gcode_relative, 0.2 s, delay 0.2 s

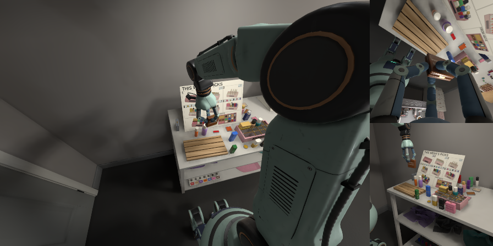R 409 -21 242, -15 -23 -96, 20 -96 19, 18, tips 0 -15 146, 16 9 146, -15 9 146. Base. Camera 48 191 693, 62 -16 -77, -25 -97 0

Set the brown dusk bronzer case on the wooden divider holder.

G91 G1 X-8.4 Y-7.0 Z-39.8 A-0.3 B-0.1 C-2.1 S3.1
